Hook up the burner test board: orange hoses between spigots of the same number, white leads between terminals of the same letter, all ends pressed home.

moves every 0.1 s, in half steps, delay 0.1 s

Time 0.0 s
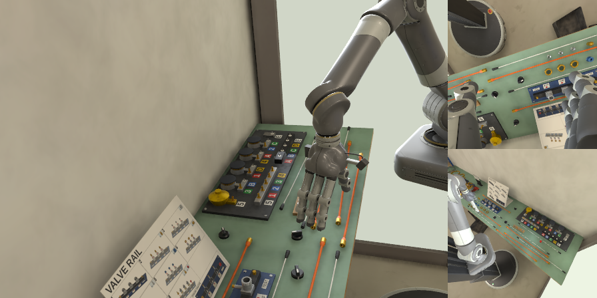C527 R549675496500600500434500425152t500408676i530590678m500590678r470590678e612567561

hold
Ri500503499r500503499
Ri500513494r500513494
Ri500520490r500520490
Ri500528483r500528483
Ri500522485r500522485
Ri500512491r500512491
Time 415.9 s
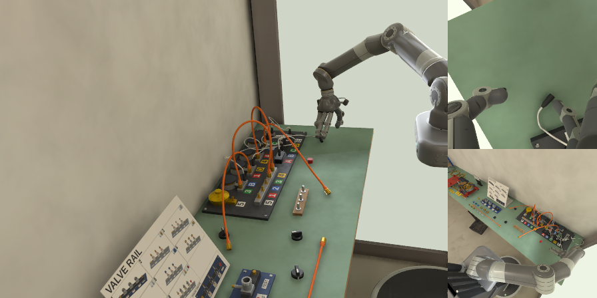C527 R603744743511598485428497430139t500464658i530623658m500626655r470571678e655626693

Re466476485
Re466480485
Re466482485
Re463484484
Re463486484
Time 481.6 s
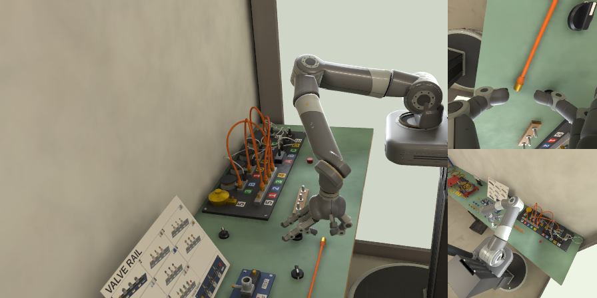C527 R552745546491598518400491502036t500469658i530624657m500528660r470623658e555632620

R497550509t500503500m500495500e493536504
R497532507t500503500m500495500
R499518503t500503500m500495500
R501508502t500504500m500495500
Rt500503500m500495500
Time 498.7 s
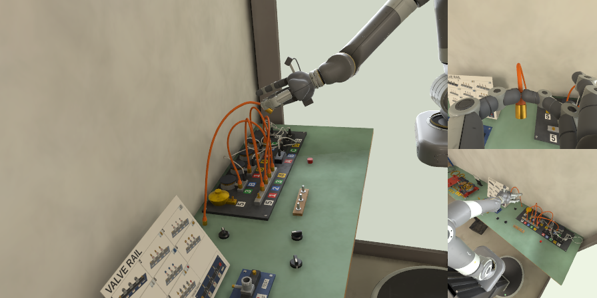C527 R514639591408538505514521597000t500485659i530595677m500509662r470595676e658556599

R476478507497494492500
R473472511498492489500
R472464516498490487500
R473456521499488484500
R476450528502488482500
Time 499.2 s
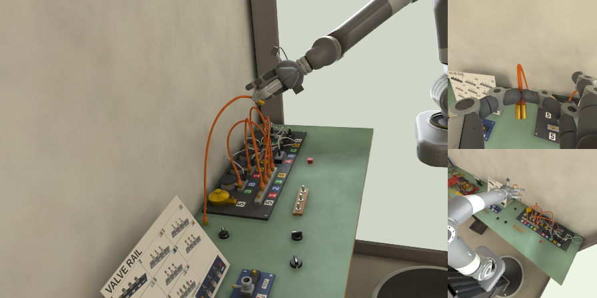C527 R506631594413549497508521597000t500485659i530595677m500509662r470595676e656557601

R480444535505488479500
R488442539508486476500
R496442548508486473500e476504500
R505444550511488471500e470506499
R511446541514486471500
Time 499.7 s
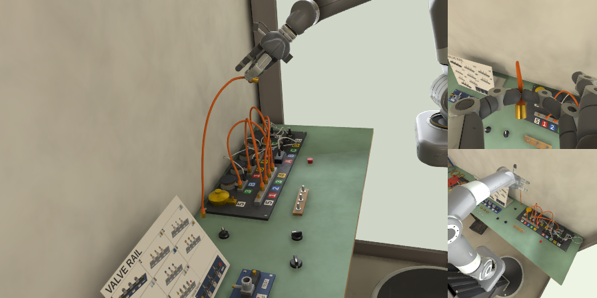C527 R504616606428569492500512599000t500485659i530595677m500508662r470594676e651558601

R513452537514488471500
R514458527514488471500
R513464513515484473500
R512468499515482473500
R512472485515482473500
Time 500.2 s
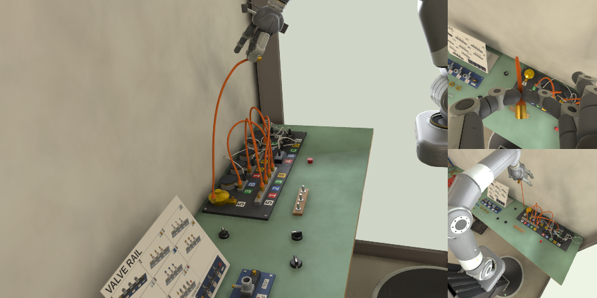C527 R509605613450587495488499599000t500485659i530595677m500508662r470594676e639561602

R510478472516482474500
R510482454515478475500
R511484442513476477500
R512488429514476478500
R514492418514474481500
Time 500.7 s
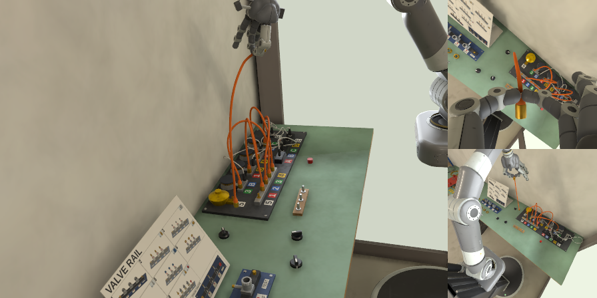C527 R512599601471596501467489594000t500485659i530595677m500508662r470594676e625568598

R519494410514472481500
R525496408513470484500
R530498409512468485500
R538498414513468487500
R544498422512468489500
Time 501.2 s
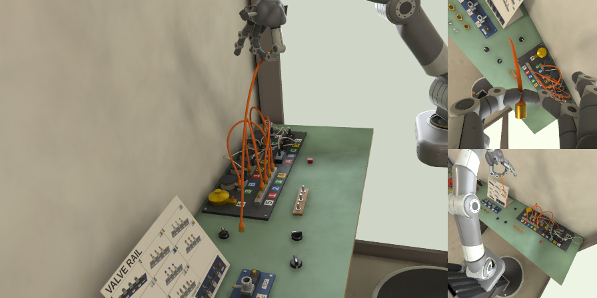C527 R520598577484598508441484579000t500485659i530595677m500508662r470594676e619573587

R548496429512468489500
R552494441512470489500
R550496449513470491500
R550498456513470491500
R551498465512470492500
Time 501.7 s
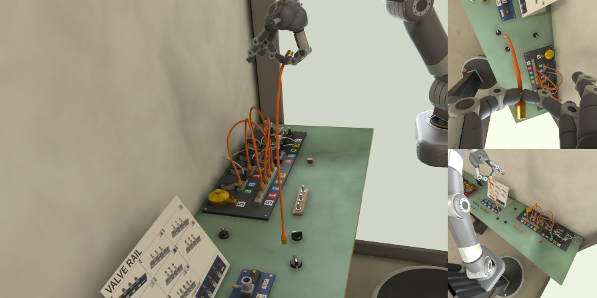C527 R534597560488598517419481555000t500485659i530595677m500508662r470594676e626569581

R547498473510474493500
R541498479510476493500
R535500484508480494500
R530502487507482496500
R525500490508486497500
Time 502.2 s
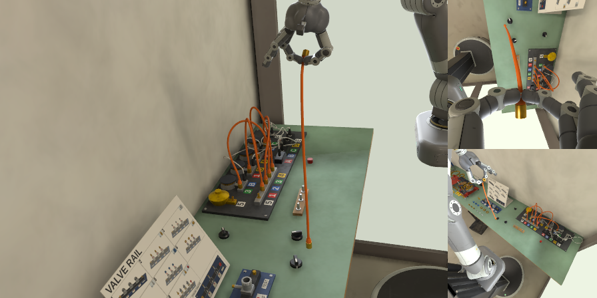C527 R545597555489597523408481534000t500485659i530595677m500508662r470594676e635565580

R522498493506488498500
R517498493503490498500
R514500495502492496500
R509500499
R503500501502498499500
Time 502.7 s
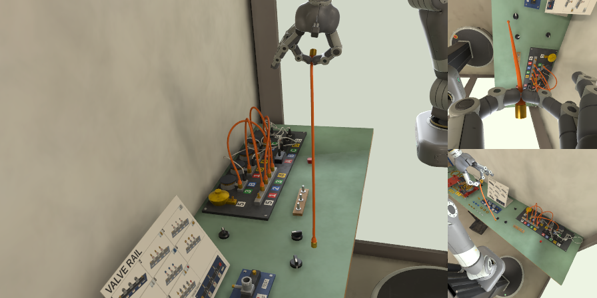C527 R549597553489596526405482525000t500485659i530595677m500508662r470594676e638564580

R500500500
hold
hold
hold
hold
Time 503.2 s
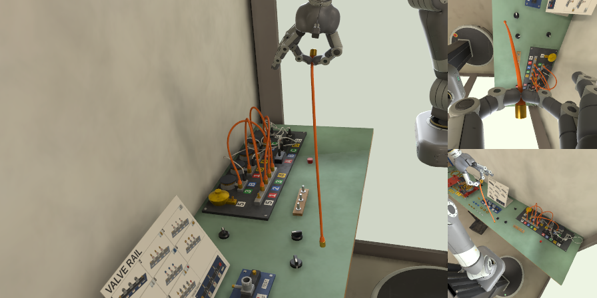C527 R549597553489596527405482524000t500485659i530595677m500508662r470594676e638564580

hold
hold
hold
hold
hold
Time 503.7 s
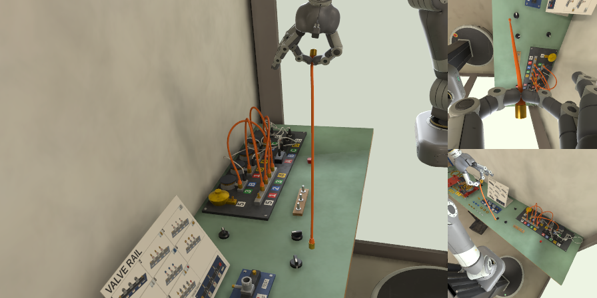C527 R549597553489596527405482524000t500485659i530595677m500508662r470594676e638564580

hold
hold
hold
hold
hold
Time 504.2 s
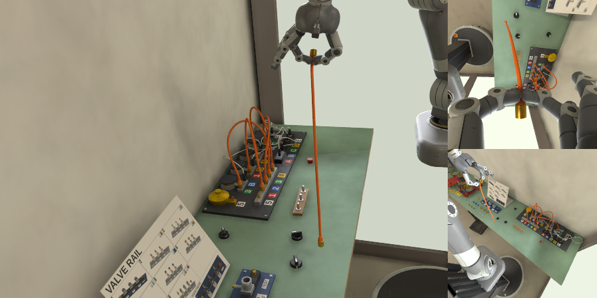C527 R549597553489596527405482524000t500485659i530595677m500508662r470594676e638564580

hold
hold
hold
hold
hold
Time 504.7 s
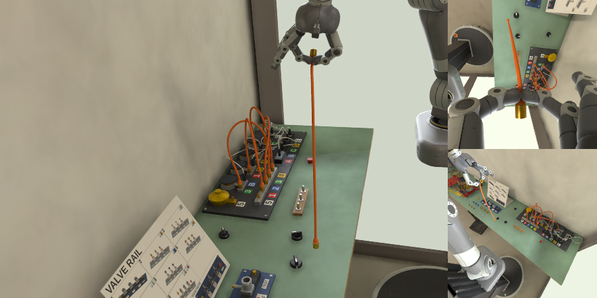C527 R549597553489596527405482524000t500485659i530595677m500508662r470594676e638564580

hold
hold
hold
hold
hold
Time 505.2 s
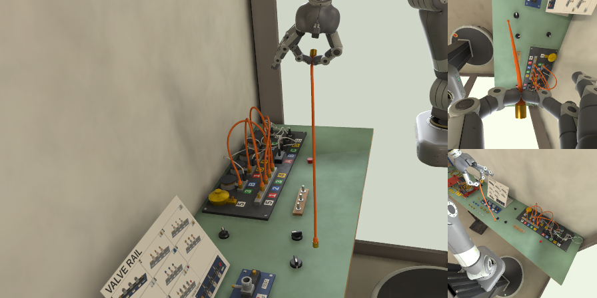C527 R549597553489596527405482524000t500485659i530595677m500508662r470594676e638564580

hold
hold
hold
hold
hold
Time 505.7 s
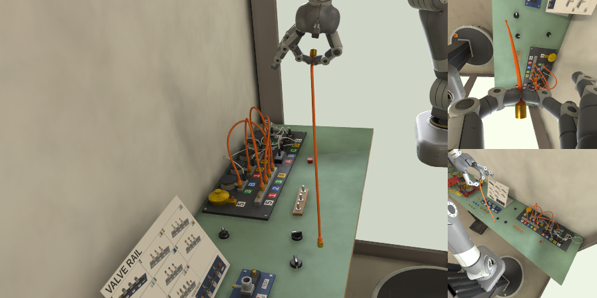C527 R549597553489596527405482524000t500485659i530595677m500508662r470594676e638564580

hold
hold
hold
hold
hold
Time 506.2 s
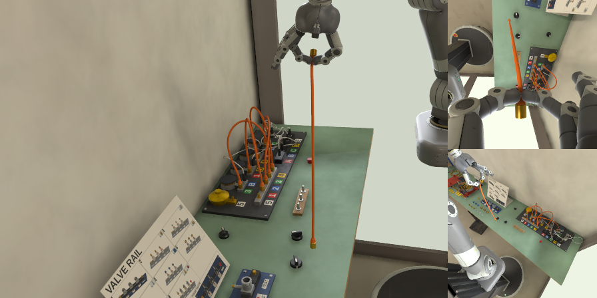C527 R549597553489596527405482524000t500485659i530595677m500508662r470594676e638564580

hold
hold
hold
hold
hold
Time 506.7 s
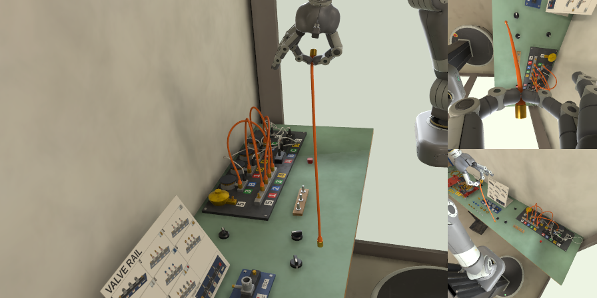C527 R549597553489596527405482524000t500485659i530595677m500508662r470594676e638564580

hold
hold
hold
hold
hold
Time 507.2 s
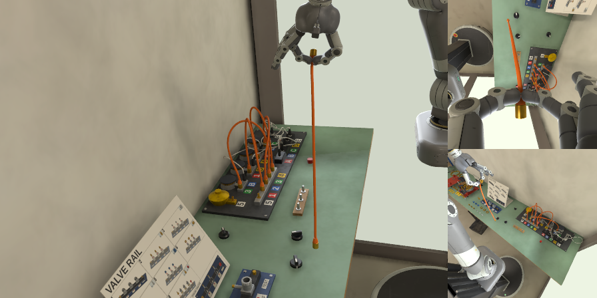C527 R549597553489596527405482524000t500485659i530595677m500508662r470594676e638564580

hold
hold
hold
hold
hold
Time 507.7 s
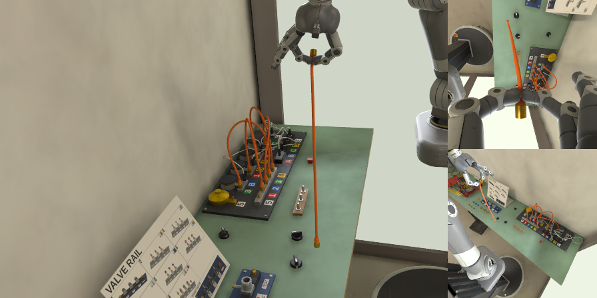C527 R549597553489596527405482524000t500485659i530595677m500508662r470594676e638564580

hold
hold
hold
hold
hold
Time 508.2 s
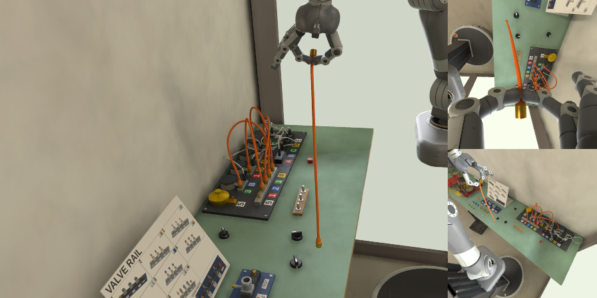C527 R549597553489596527405482524000t500485659i530595677m500508662r470594676e638564580

hold
hold
hold
hold
hold
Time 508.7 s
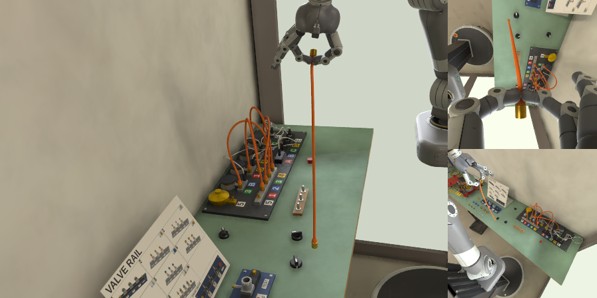C527 R549597553489596527405482524000t500485659i530595677m500508662r470594676e638564580

hold
hold
hold
hold
hold
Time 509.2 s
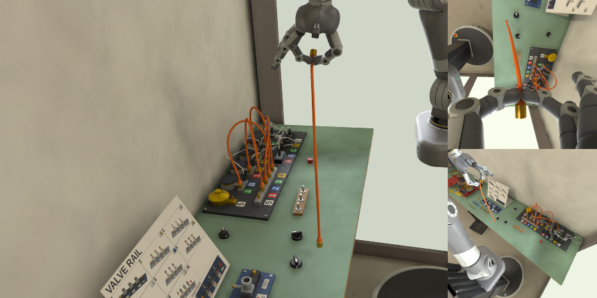C527 R549597553489596527405482524000t500485659i530595677m500508662r470594676e638564580

hold
hold
hold
hold
hold
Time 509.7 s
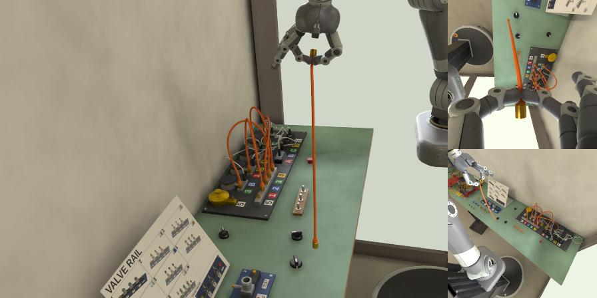C527 R549597553489596527405482524000t500485659i530595677m500508662r470594676e638564580

hold
hold
hold
hold
hold
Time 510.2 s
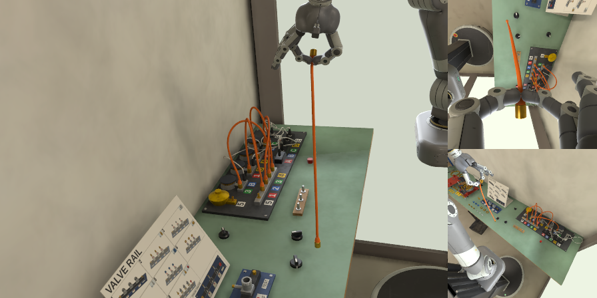C527 R549597553489596527405482524000t500485659i530595677m500508662r470594676e638564580

hold
hold
R506504508499504498500
R510510518499506496500
R515516529500510493500
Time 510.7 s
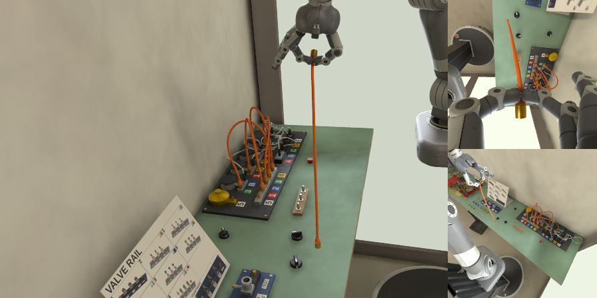C527 R550598555491596527405484527000t500485659i530595677m500508662r470594676e639563581

R517522536499514491500
R523528545499516488500
R528534556501520487500
R533542567500522486500
R536548575497522485500
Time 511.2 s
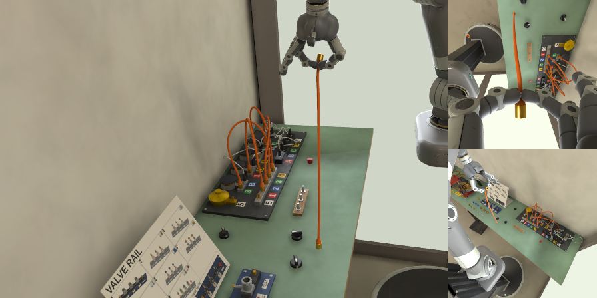C527 R557607569506596527410494542000t500485659i530595677m500508662r470594676e643561586

R539554582498520487500
R539560587499516491500
R541564588498510497500
R541566588497504499500
R539566590497500502500
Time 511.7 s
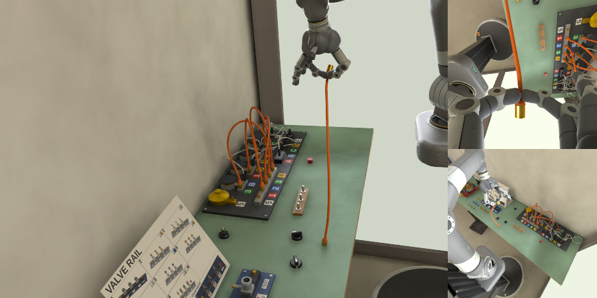C527 R569625593516596523416501554000t500485659i530595677m500508662r470594676e654557596

R538568588498500504500
R537568586496500505500
R537570586495500503500
R536574585495500503500
R533576581494500506500
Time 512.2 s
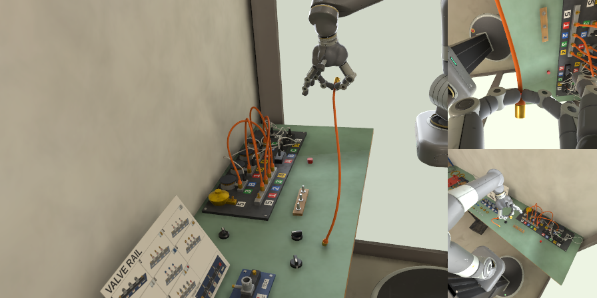C527 R579645617513597519416501554000t500485659i530595677m500508662r470594676e666555601

R534580579493502507500
R533582577493502507500
R530582576493500507500
R530584576493500507500
R530584576493502507500
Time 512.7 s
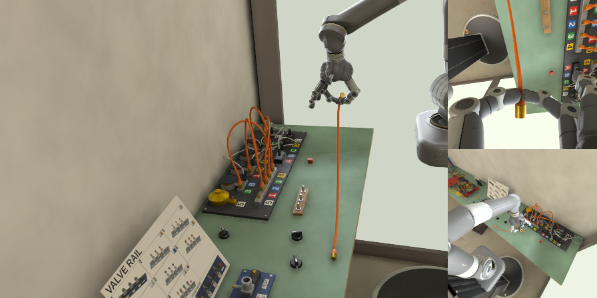C527 R587668639507599511416500554000t500485659i530595677m500508662r470594676e666556604

R532586575491500508500
R528590570491498511500
R525594565492498513500
R525596563491496516500
R524596561492496517500
